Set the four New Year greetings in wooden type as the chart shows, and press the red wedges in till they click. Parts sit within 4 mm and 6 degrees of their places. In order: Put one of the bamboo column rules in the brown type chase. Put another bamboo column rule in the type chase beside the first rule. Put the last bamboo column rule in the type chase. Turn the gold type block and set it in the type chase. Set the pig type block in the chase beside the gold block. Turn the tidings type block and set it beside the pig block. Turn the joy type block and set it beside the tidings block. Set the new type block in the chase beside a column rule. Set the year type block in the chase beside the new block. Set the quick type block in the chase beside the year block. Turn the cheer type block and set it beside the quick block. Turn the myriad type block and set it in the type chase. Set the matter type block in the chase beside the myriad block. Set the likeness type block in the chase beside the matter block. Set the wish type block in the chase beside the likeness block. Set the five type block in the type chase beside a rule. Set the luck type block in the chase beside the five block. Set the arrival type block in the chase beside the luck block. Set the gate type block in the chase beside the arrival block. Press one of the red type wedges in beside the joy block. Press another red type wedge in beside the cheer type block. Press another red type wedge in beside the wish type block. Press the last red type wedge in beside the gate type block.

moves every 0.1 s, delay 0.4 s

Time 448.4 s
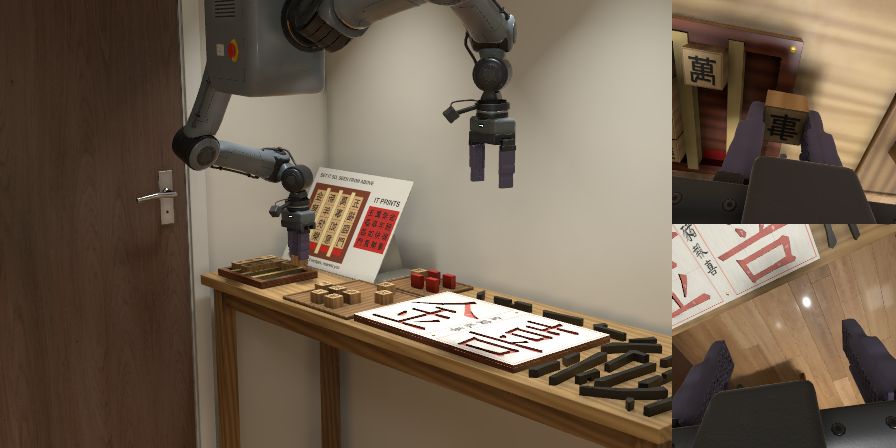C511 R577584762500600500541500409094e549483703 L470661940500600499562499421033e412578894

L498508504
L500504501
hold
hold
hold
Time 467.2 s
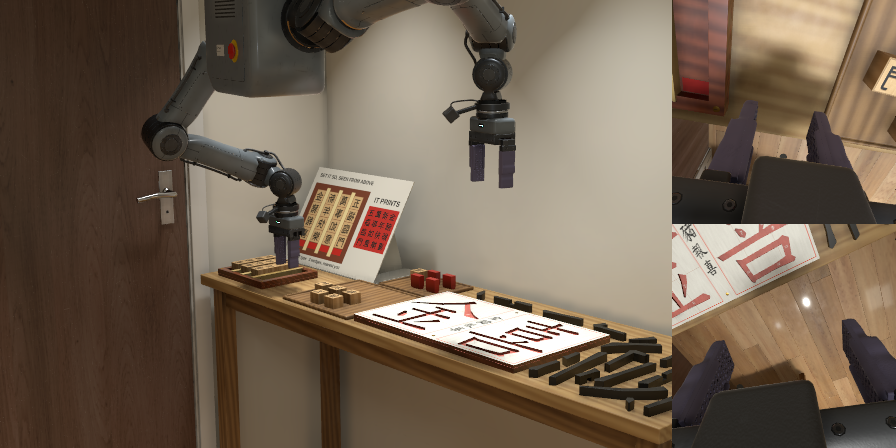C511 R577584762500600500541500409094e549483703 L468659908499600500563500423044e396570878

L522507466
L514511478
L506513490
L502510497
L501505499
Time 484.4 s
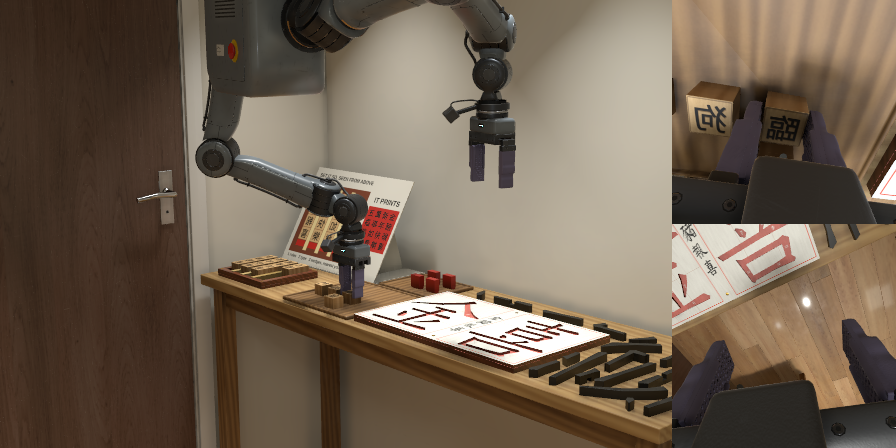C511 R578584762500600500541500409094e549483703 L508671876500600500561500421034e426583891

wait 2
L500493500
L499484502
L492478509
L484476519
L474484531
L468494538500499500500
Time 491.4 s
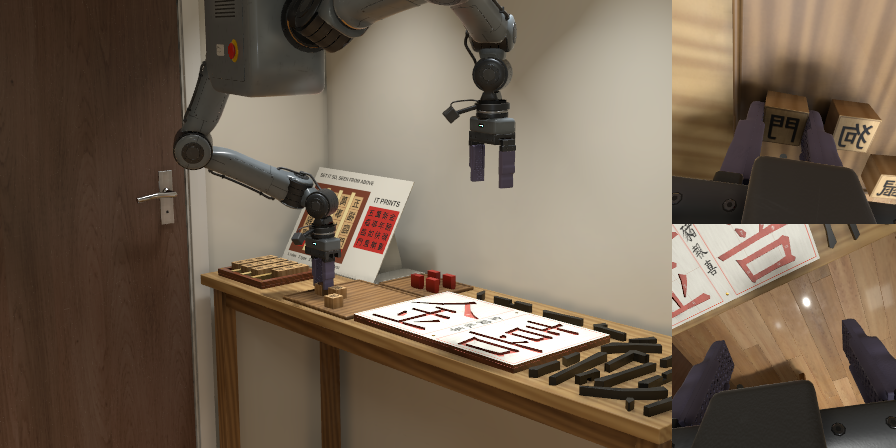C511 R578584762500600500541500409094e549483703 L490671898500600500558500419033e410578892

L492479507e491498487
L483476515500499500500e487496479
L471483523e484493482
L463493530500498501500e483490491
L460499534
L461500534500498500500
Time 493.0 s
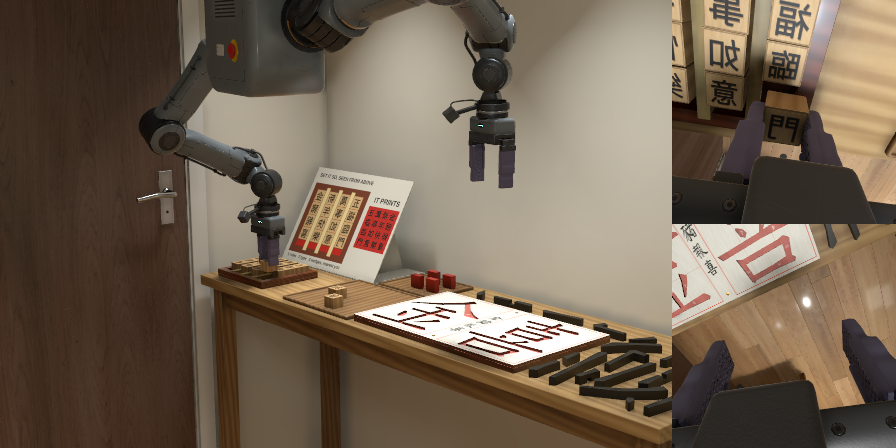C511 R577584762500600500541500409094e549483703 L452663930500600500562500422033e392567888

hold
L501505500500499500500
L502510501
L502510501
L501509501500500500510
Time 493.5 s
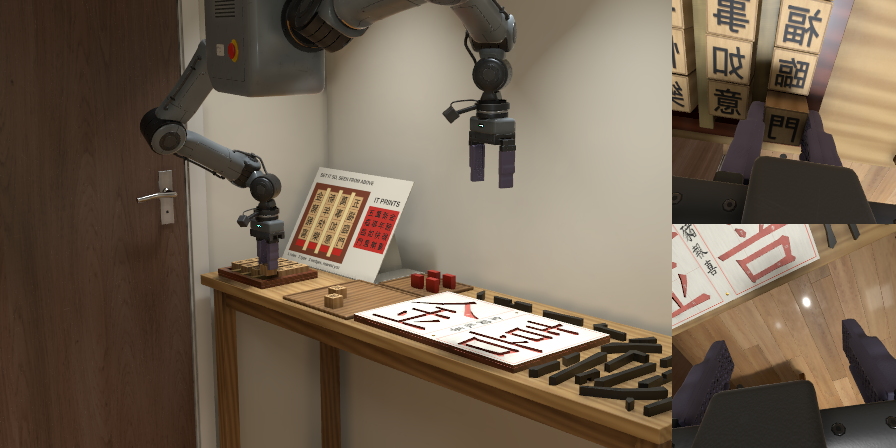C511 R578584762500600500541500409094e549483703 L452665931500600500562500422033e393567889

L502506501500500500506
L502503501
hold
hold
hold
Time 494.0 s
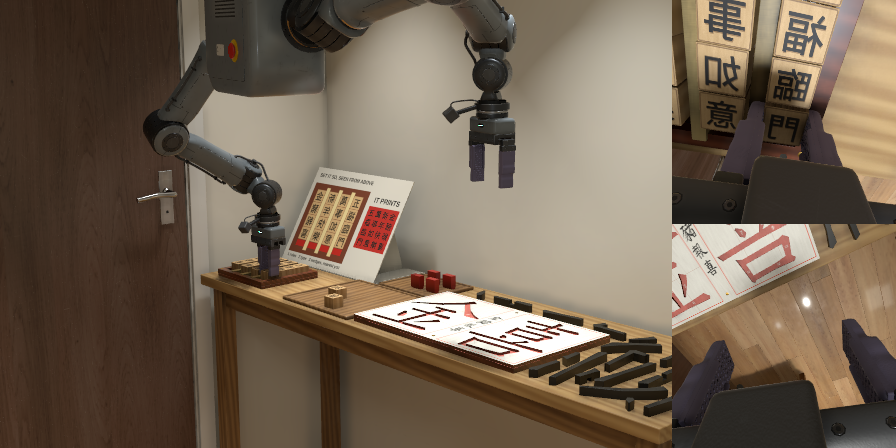C511 R577584762500600500541500409094e549483703 L453670931500600500563500422033e394568890

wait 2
L500493500
L502485500500500500503
L510477498
L522473494
L536481491
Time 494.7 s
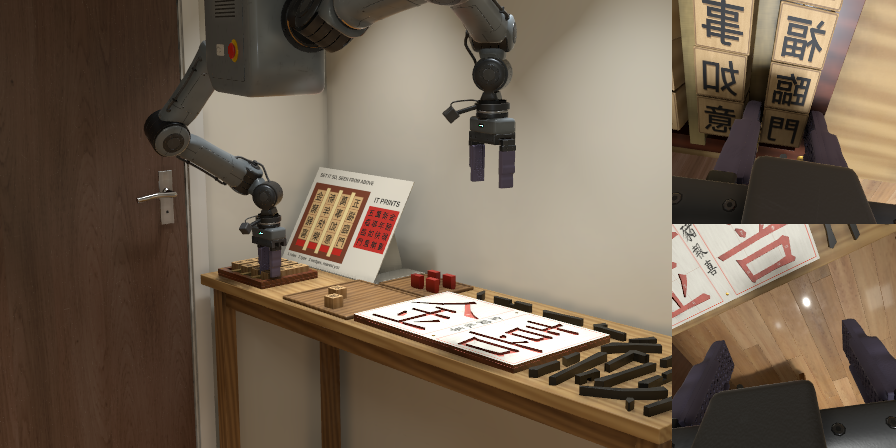C511 R578584762500600500541500409094e549483703 L453670931500600500563500422039e395568890

L547493488
L552499487
L552500487
L551500487
L551500487
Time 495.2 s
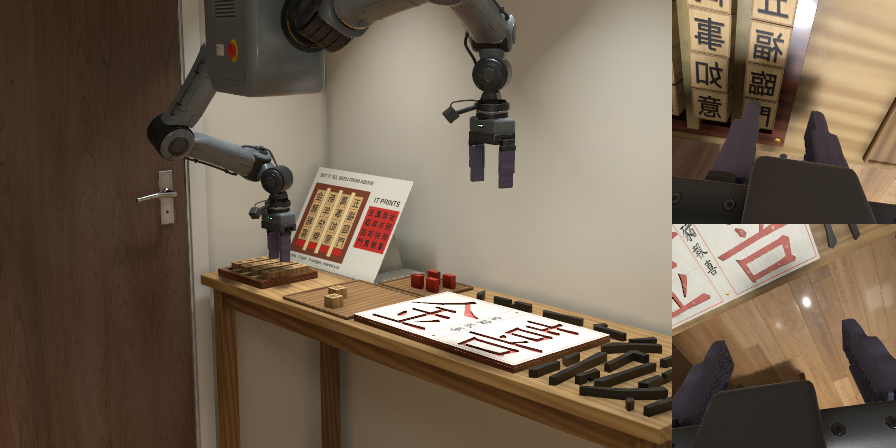C511 R577584762500600500541500409094e549483703 L460660930500600500563500422040e399572888

L551500487
L552500487
L552500487
L551500487
L551500487
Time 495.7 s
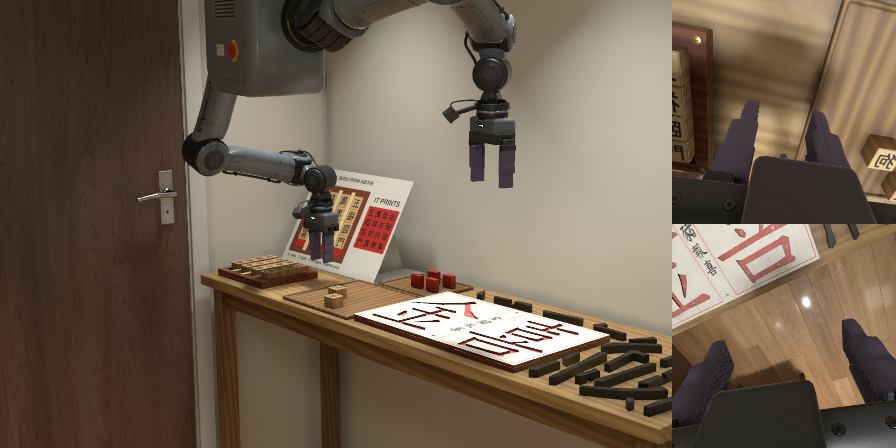C511 R578584762500600500541500409094e549483703 L491659922500600500563500422042e421582889

L551500487
L551499487
L550500487
L545501488
L538503490
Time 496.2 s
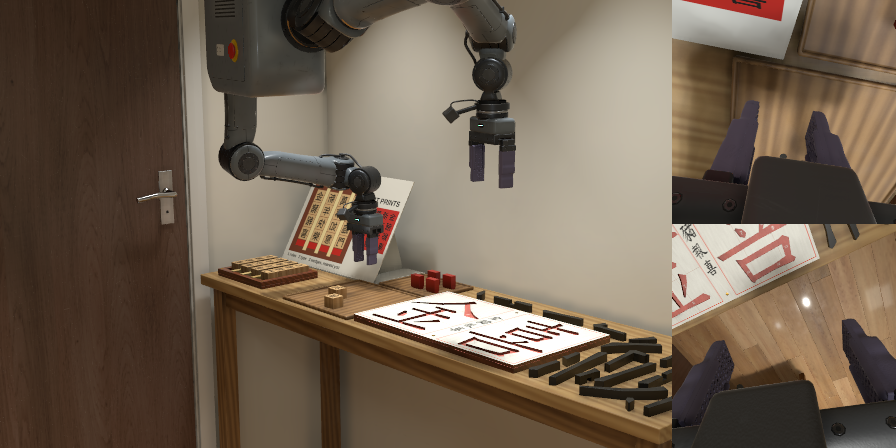C511 R577584762500600500541500409094e549483703 L520659915500600500563500422042e443585893

L526506493
L514507497
L504506499
L500504500
hold
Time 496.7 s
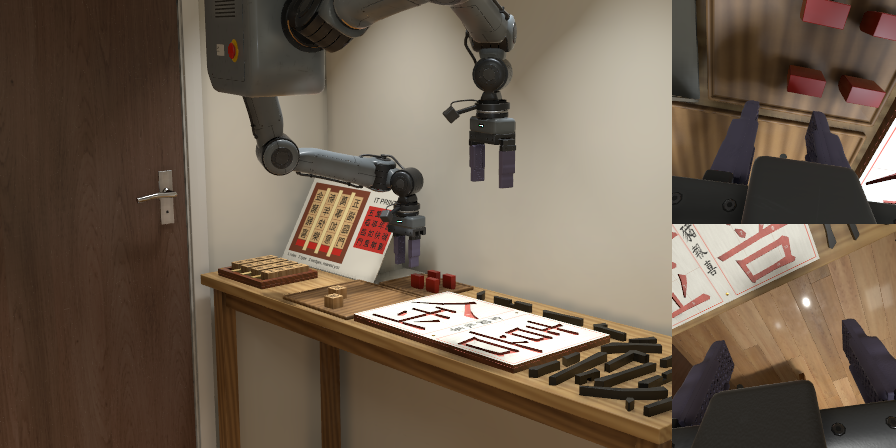C511 R578584762500600500541500409094e549483703 L546660909500600500563500422042e464583897

hold
hold
hold
L500505501
L500510502
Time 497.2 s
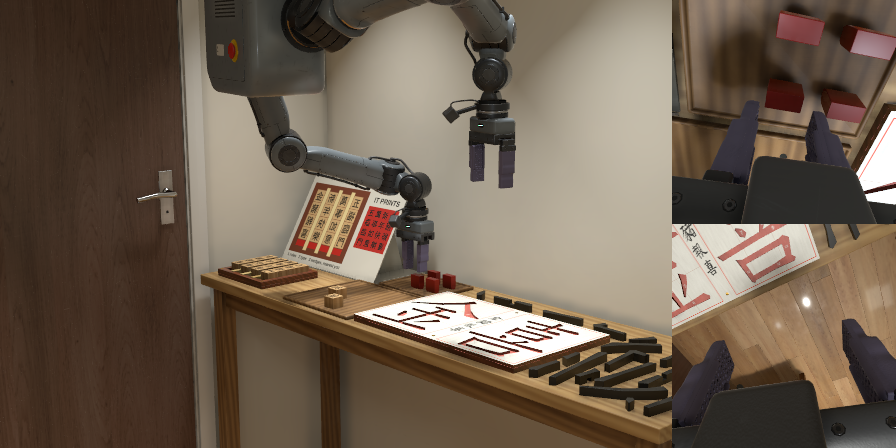C511 R578584762500600500541500409094e549483703 L550663908500600500563500422042e468581899

L500512502500501500500
L501512500500501500460
L500509500500500500460
L500504500500500500460
L500501500
L500500500500500500463
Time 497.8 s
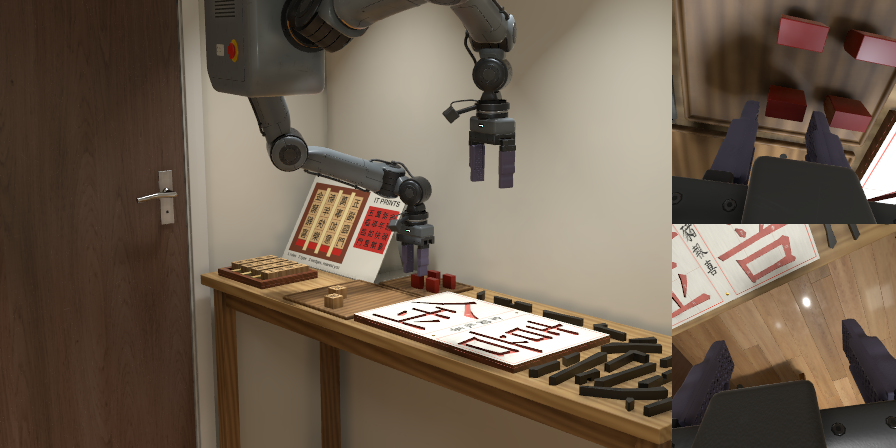C511 R578584762500600500541500409094e549483703 L550666909500600500562500422042e469581900

hold
hold
hold
hold
L500493500
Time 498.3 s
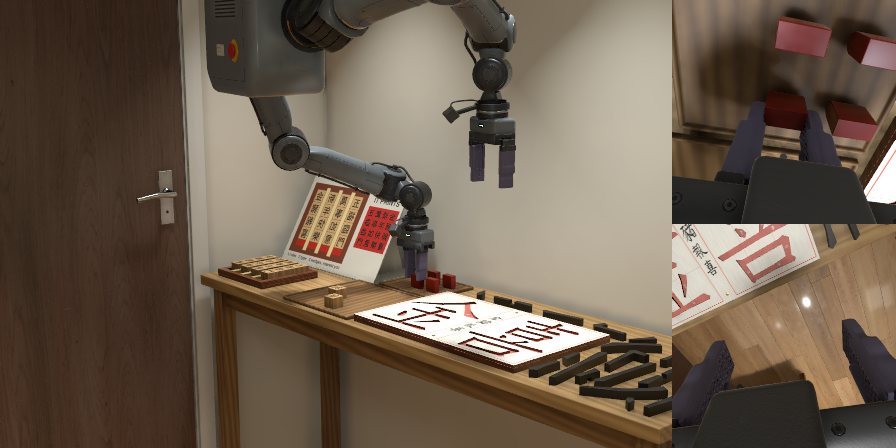C511 R578584762500600500541500409094e549483703 L550669909500600500562500422032e470580901

L499483500e495502499
L494472501
L485466503
L467476506
L452490509
L445498512
L446500513
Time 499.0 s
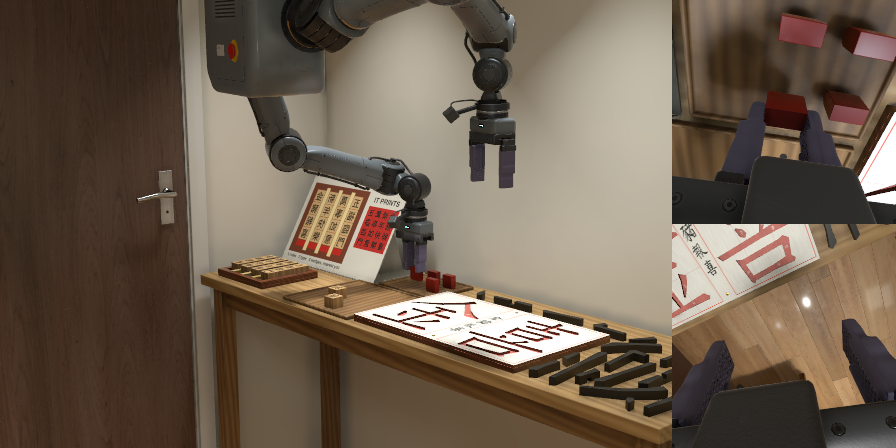C511 R578584762500600500541500409094e549483703 L550663909500600500562500422032e467582899

L447500515
L447501516
L448501518e469498490
L449500519e472497488
L450500521e476497483
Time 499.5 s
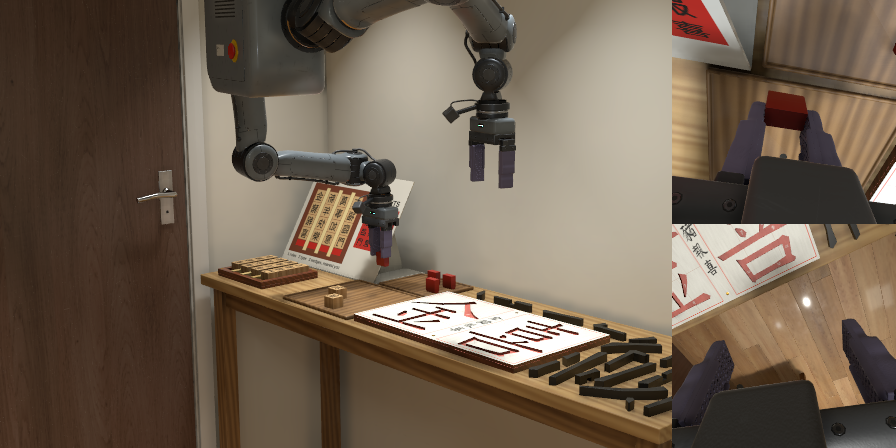C511 R578584762500600500541500409094e549483703 L525654914500600500562500422032e447586888

L450501520e480497479
L450500521e484496479
L450500521e490496479
L450500521e494498482
L450500521e500499485
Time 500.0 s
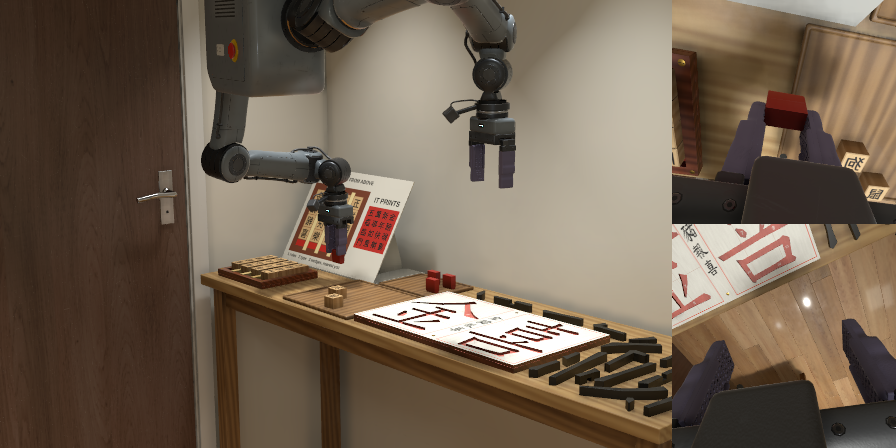C511 R578584762500600500541500409094e549483703 L495654924500600500562499422032e430585880

L450499522e508500486
L451499521e513502491
L451500521501499501500e515503497
L450500522e516504503
L450499521e516503510
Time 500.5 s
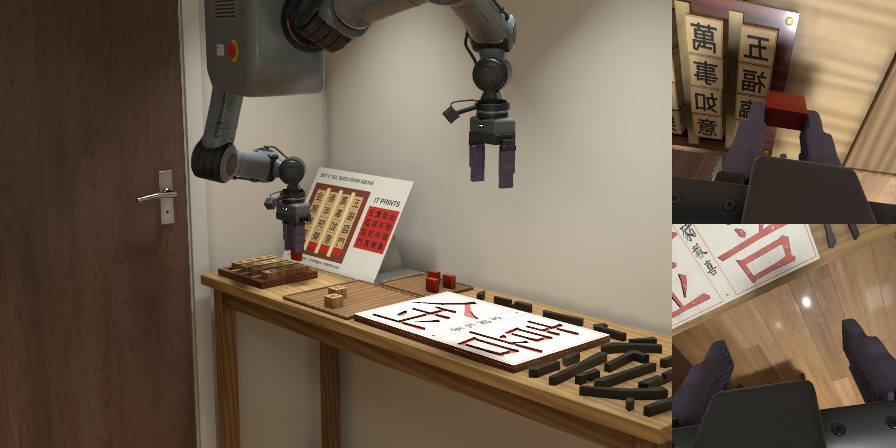C511 R577584762500600500541500409094e549483703 L467654935500600500562500422032e427584869

L451500521e509502516
L455506520e489499517
L463512518e473496516
L479516512500500500500e471495510
L495517505
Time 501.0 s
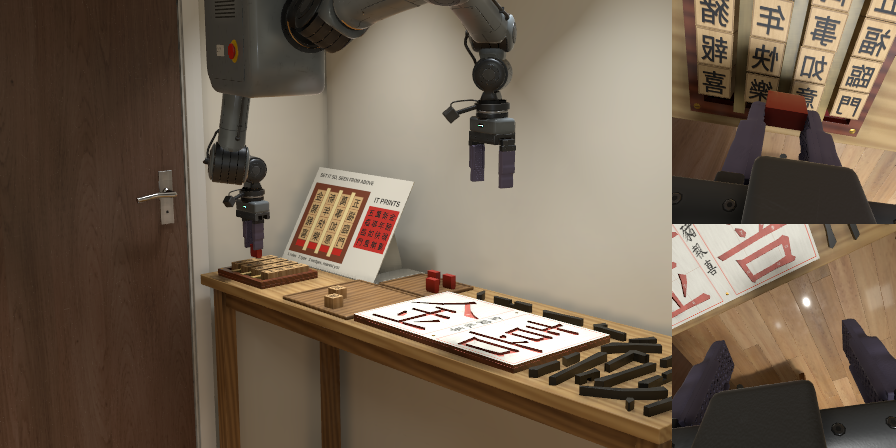C511 R578584762500600500541500409094e549483703 L439654947500600500563500422032e436585869

L501512501
L501505500
hold
L501501500
hold
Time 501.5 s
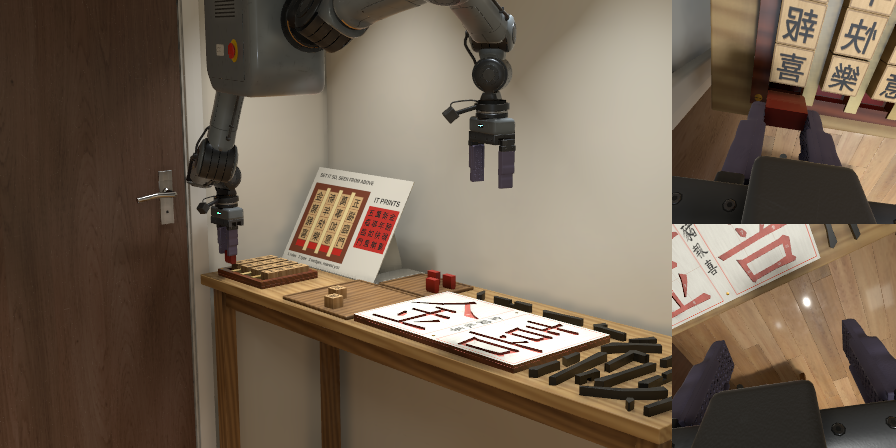C511 R577584762500600500541500409094e549483703 L423660954500600499563500422032e426584875

hold
L501505501
L502511501
L501511501
L500509500
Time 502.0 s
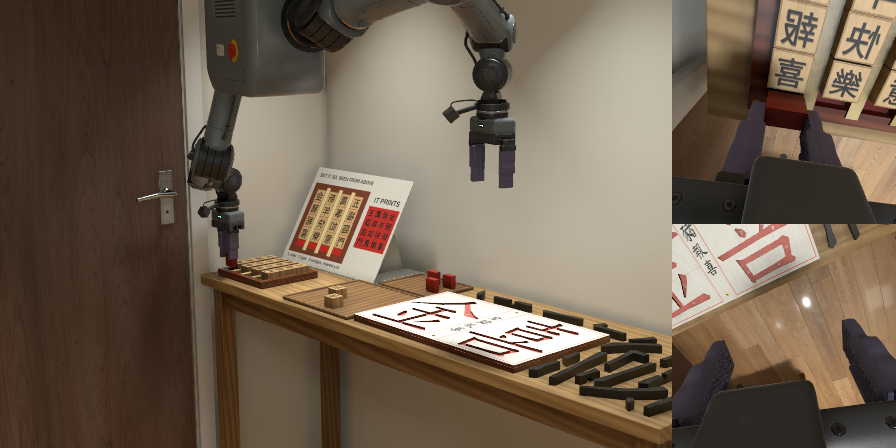C511 R578584762500600500541500409094e549483703 L423663954500600500563500422032e424584875

L500507500
L500506500
L500507500
L500509499
hold
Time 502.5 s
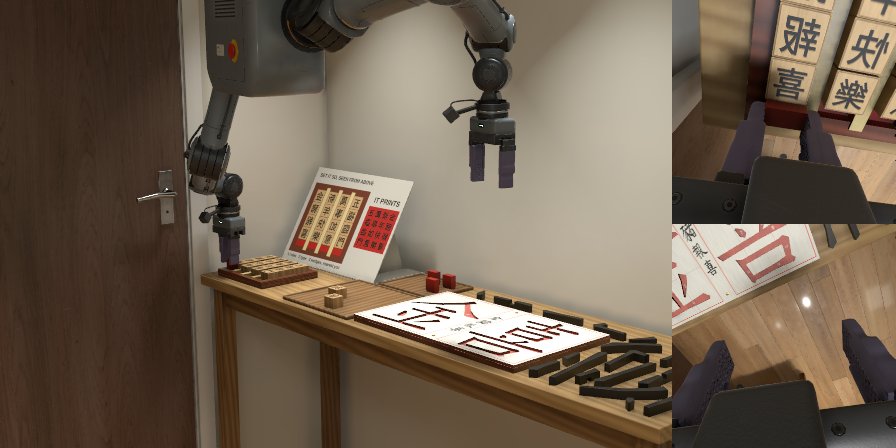C511 R578584762500600500541500409094e549483703 L424667955500600500563500422032e422583876

hold
hold
L500503499
L500500499
L500499499
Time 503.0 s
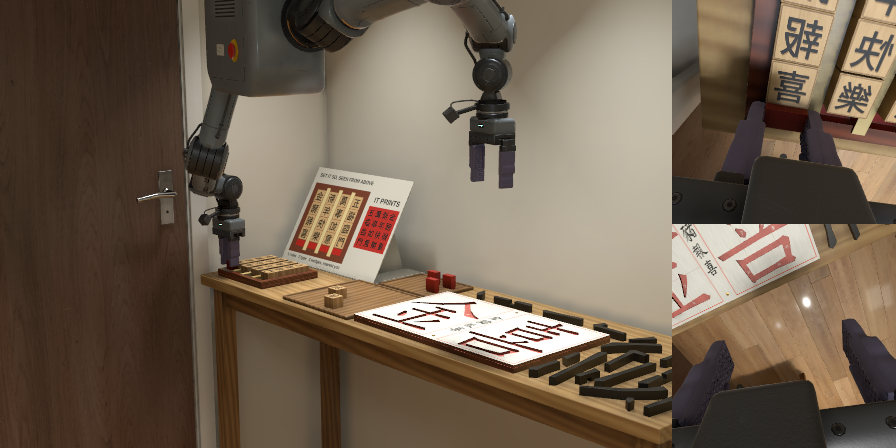C511 R578584762500600500541500409094e549483703 L424668955501600500562500422032e421583876

L500498499
hold
hold
L500499499
L500500499500500500510
L500501499500500500507
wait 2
L500498500
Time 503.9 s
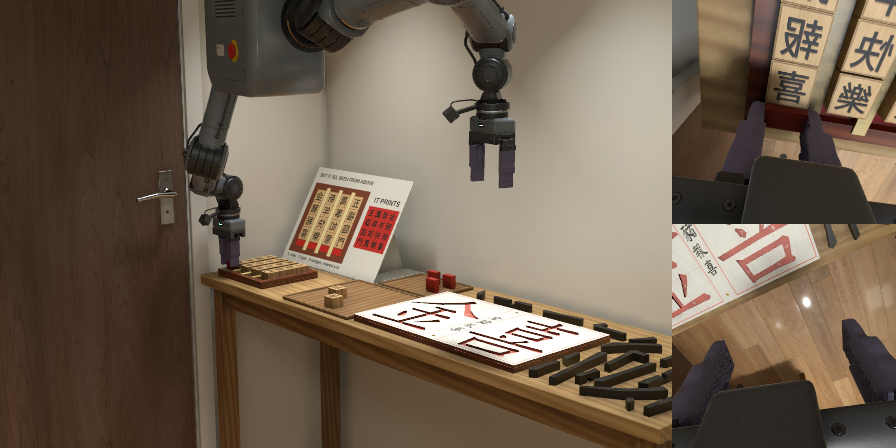C511 R578584762500600500541500409094e549483703 L424668955500600500563500422032e421583876

L500491501
L502483500500500500505
L511476496
L522474491
L535483485
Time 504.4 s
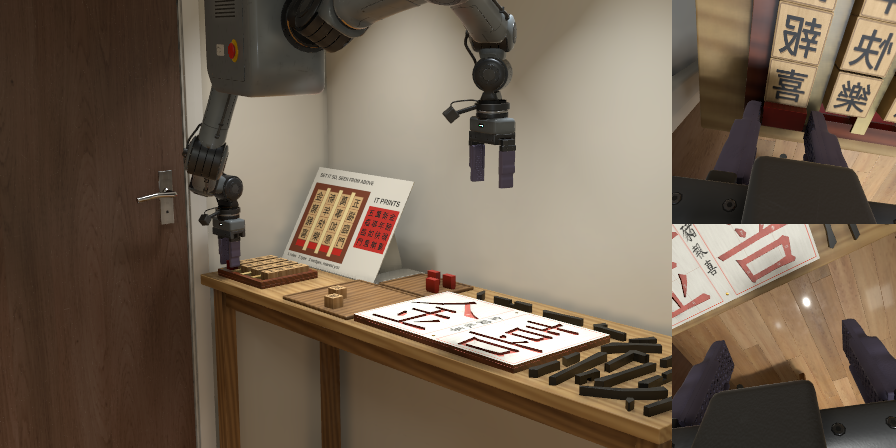C511 R577584762500600500541500409094e549483703 L424668954500600500563500422039e421583876

L544493481
L548499479
L549501479
L549501480
L549500479
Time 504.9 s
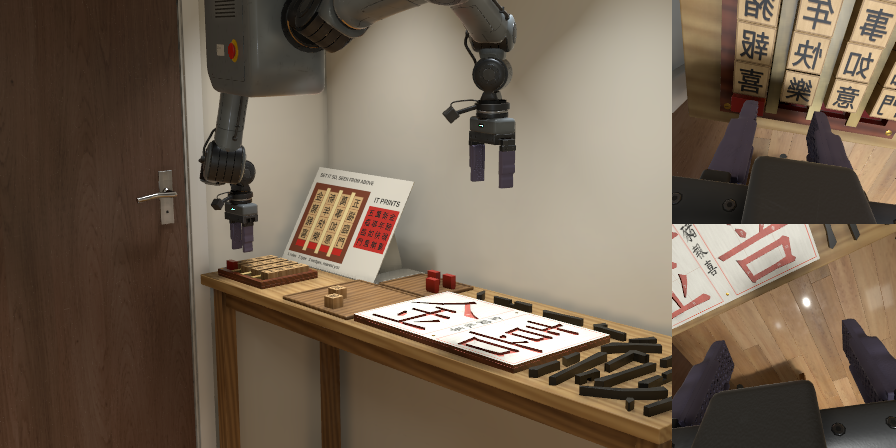C511 R578584762500600500541500409094e549483703 L436657950500600501563500422044e432585871

L549500479
L548500479
L548500480
L549500480
L549501480
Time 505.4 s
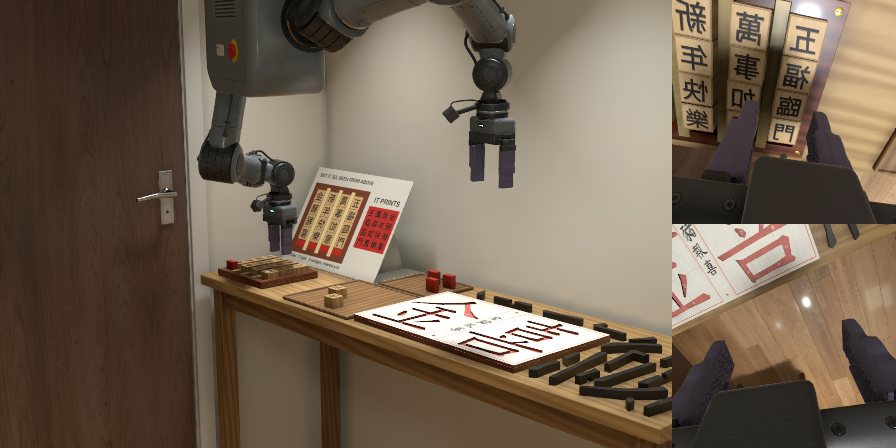C511 R578584762500600500541500409094e549483703 L463657938500600500563500422044e431583862

L549501480
L548500480
L548499480
L549500480
L549500480500499500500
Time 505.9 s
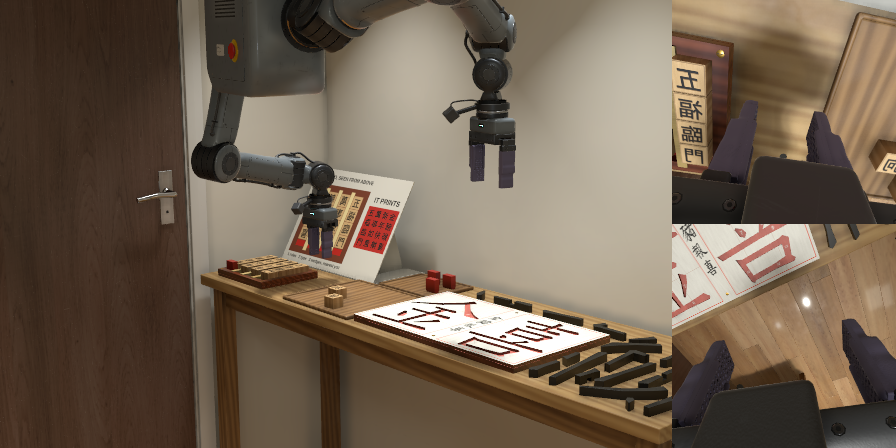C511 R578584762500600500541500409094e549483703 L490657927500600500563501422044e427583867

L548500479
L548500479
L549500480
L549499480
L549499479
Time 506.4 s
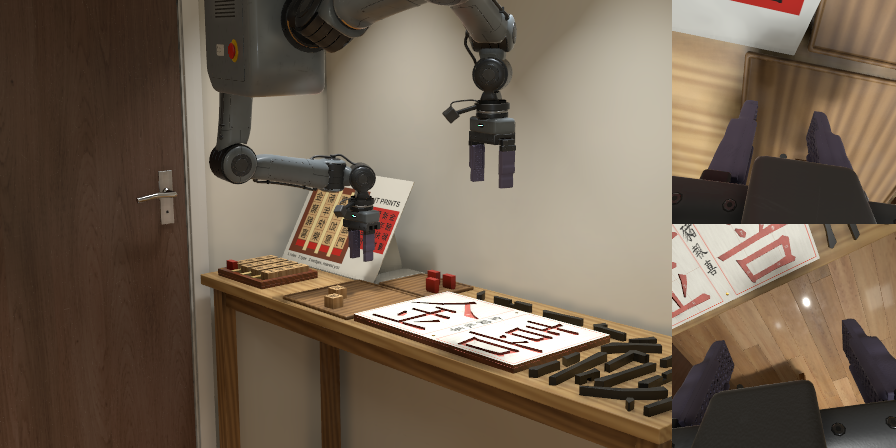C511 R577584762500600500541500409094e549483703 L515657917499600501563501423044e436586879

L548500479
L544503481
L537506485
L524510490
L512512495
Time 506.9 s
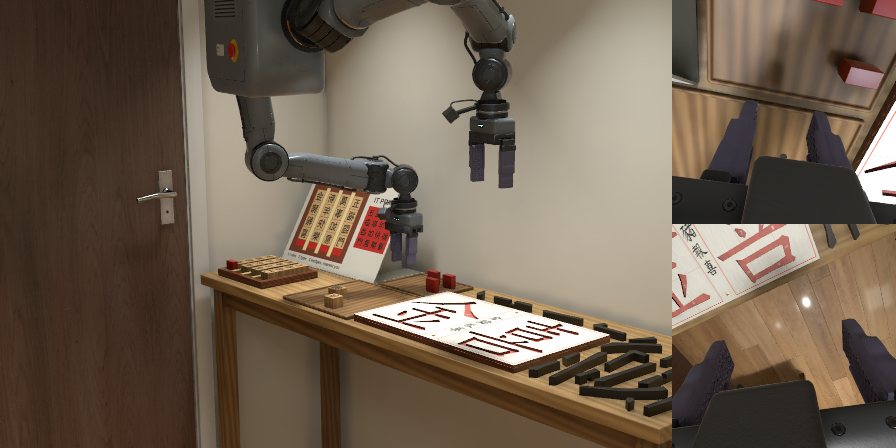C511 R577584762500600500541500409094e549483703 L545657905499600501563501423044e457586886

L503510498
L501504500
L500501500
hold
hold
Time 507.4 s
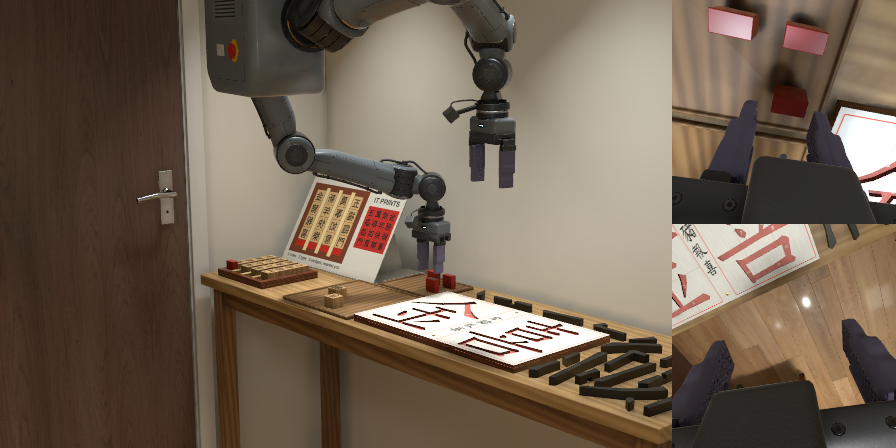C511 R577584762500600500541500409094e549483703 L559662899499600500563501423044e473582888

L499503497499501500500
L498505495499502500500
L498505496500502500500
L499506499
L500509500
L500512500500500500460
L500509500500500499460
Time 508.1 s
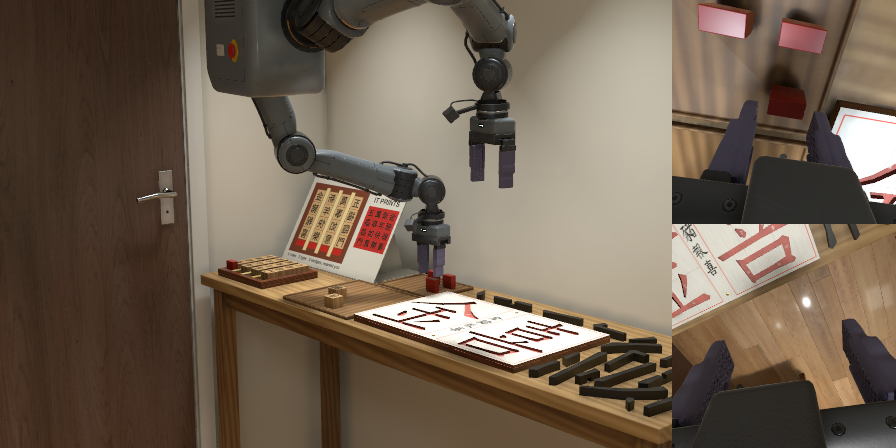C511 R578584762500600500541500409094e549483703 L559664898500600500562500422044e474581888

L500504500500500500460
L500501500500500500500
L501500500
L500500500500500500463
hold
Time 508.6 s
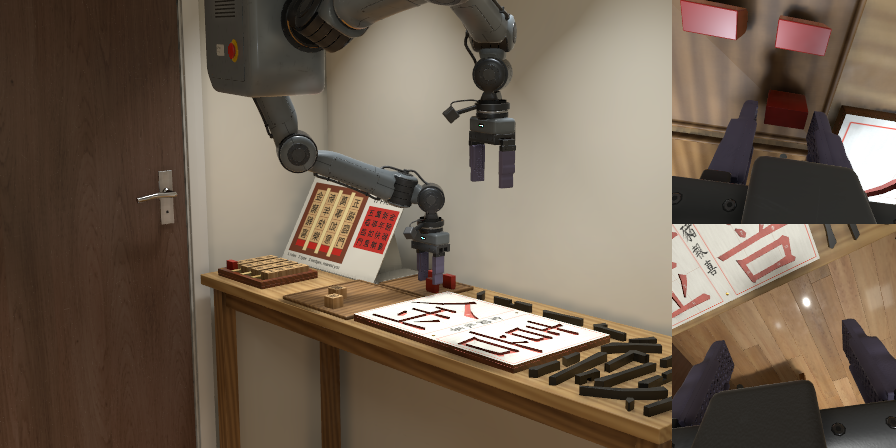C511 R578584762500600500541500409094e549483703 L559668898500600500562500421044e475581888

hold
hold
Le501499505
hold
Le502499507
L500497500
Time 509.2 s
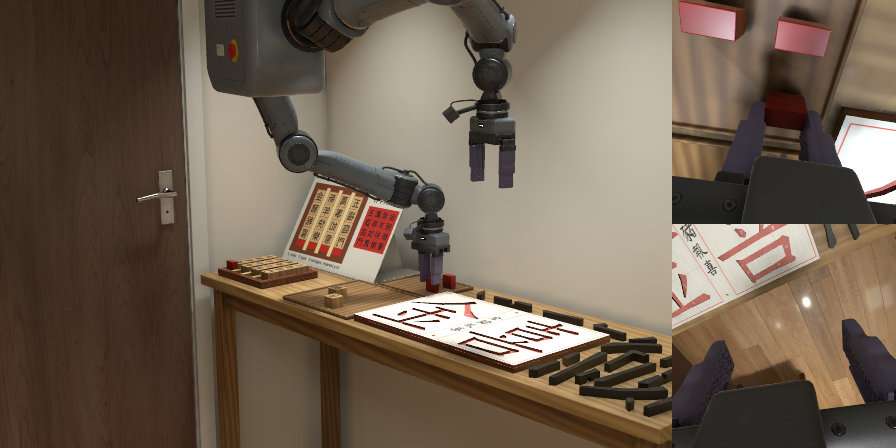C511 R578584762500600500541500409094e549483703 L559669898500600500562500421032e475581888

L500491501
L498481500
L494469501
L484468506
L467481512
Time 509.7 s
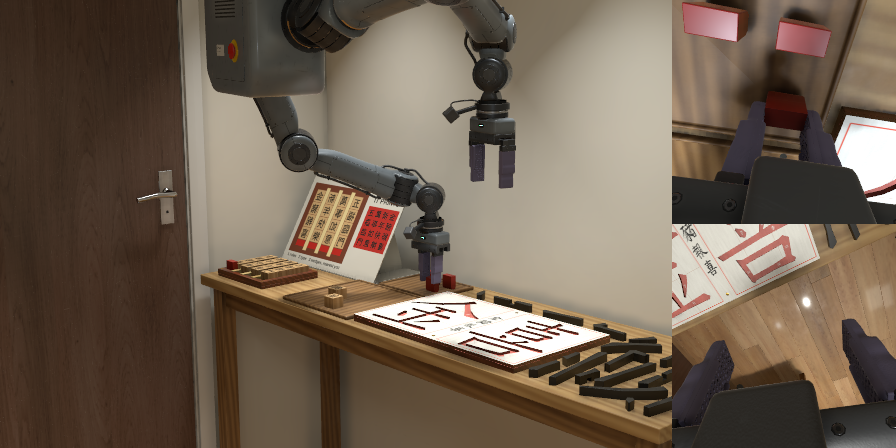C511 R578584762500600500541500409094e549483703 L559667898500600500562500421032e476581891

L454493517
L450498519
L451500519
L451501518
L452501518
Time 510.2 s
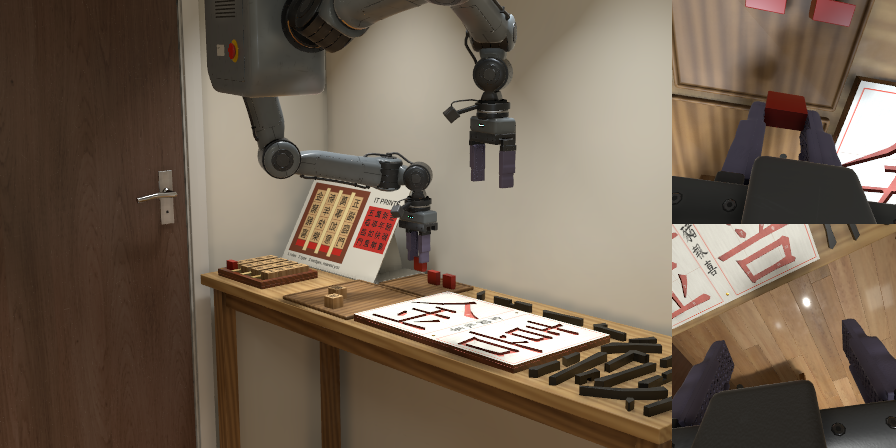C511 R578584762500600500541500409094e549483703 L548655901500600500562500421032e464584887

L452501518
L452500518
L451500518
L452500518500499500500
L452501518
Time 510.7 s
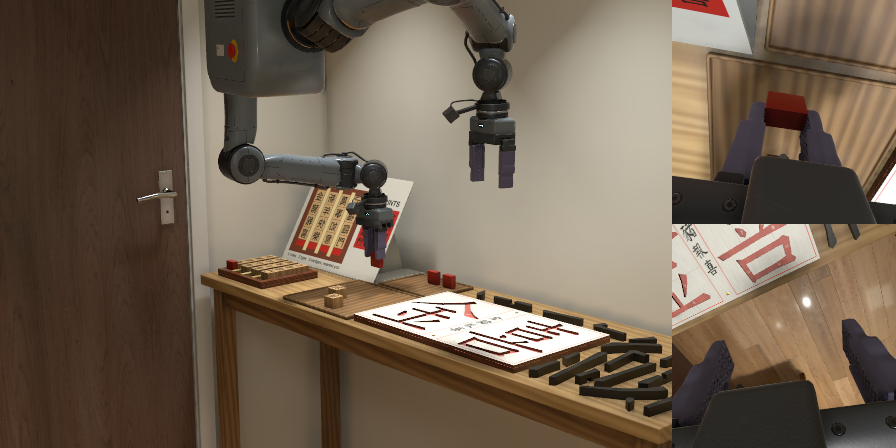C511 R577584762500600500541500409094e549483703 L521654911500600500562500421032e442586880

L452501518
L452500518
L452500518e495496486
L452500518
L452499519
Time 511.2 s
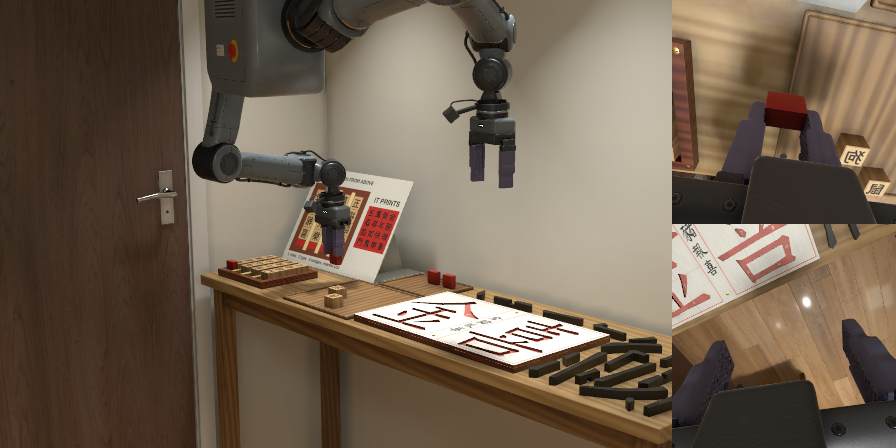C511 R578584762500600500541500409094e549483703 L494655921501600500562499422032e428584868

L453500517
L452500517500499501500
L451500518
L452500518
L452500519
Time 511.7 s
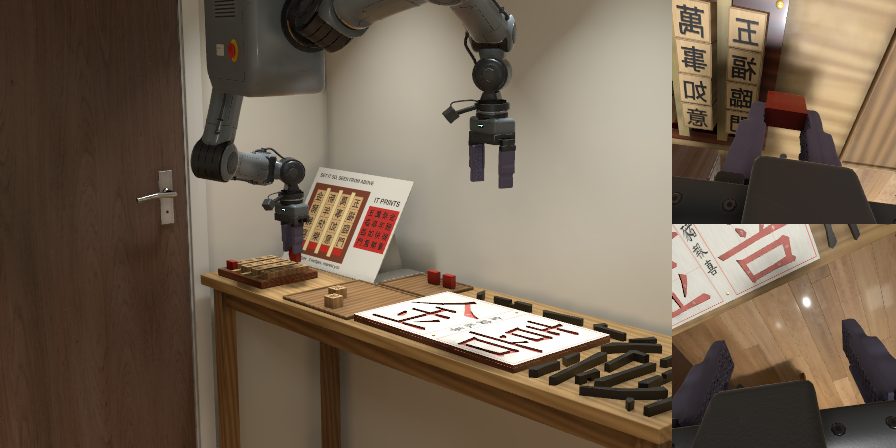C511 R577584762500600500541500409094e549483703 L469654930501600500562499422032e428582859

L456504518
L463511515
L474515511
L489516506
L499514502
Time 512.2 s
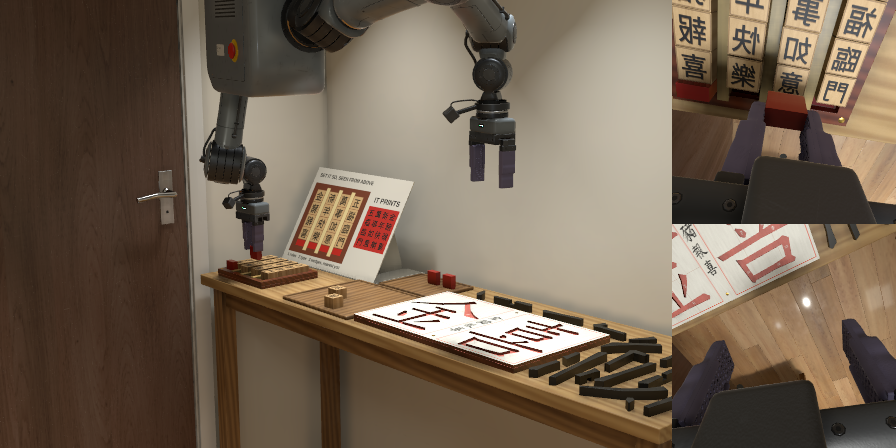C511 R578584762500600500541500409094e549483703 L440655941500600500563500422032e433584862

L501508500
L500503500
hold
hold
hold
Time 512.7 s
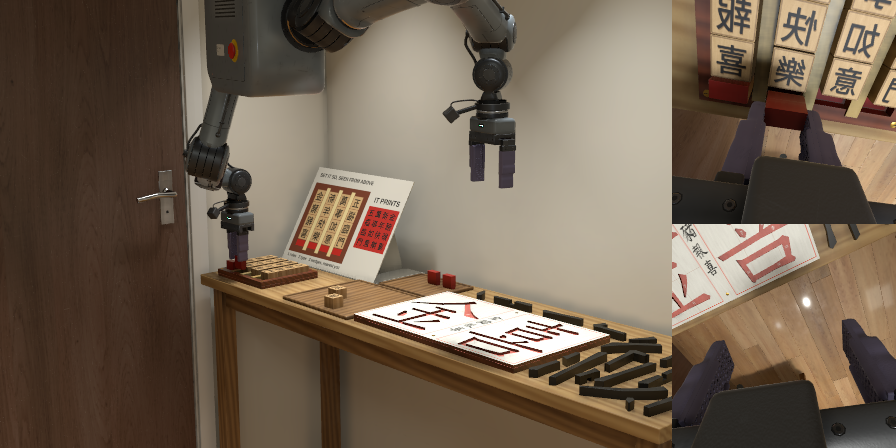C511 R578584762500600500541500409094e549483703 L431663944500600499563500422032e422582867

L502505502
L503511503
L501511502
L500509500
L500507500
L500506500
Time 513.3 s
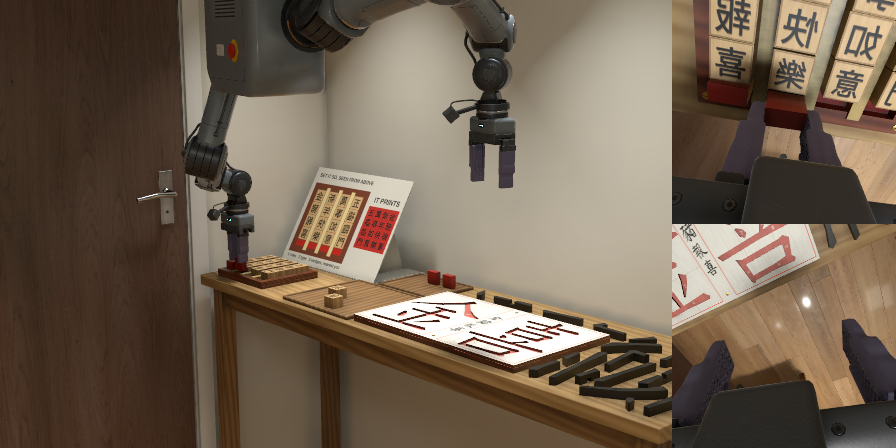C511 R578584762500600500541500409094e549483703 L431664945500600500563500422032e421582867

L500508500
L500509499
L500508500
hold
hold
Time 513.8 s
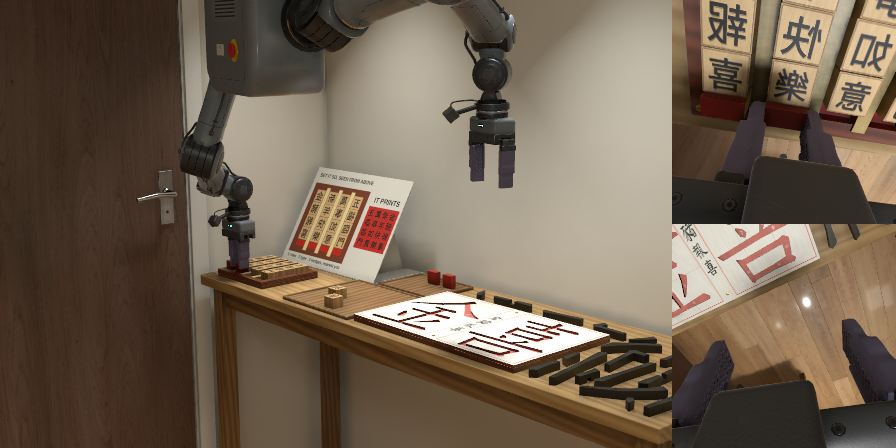C511 R577584762500600500541500409094e549483703 L431668945500600500563500422032e419581869

L500503500
L500501500
L500499500
hold
hold
L500500500
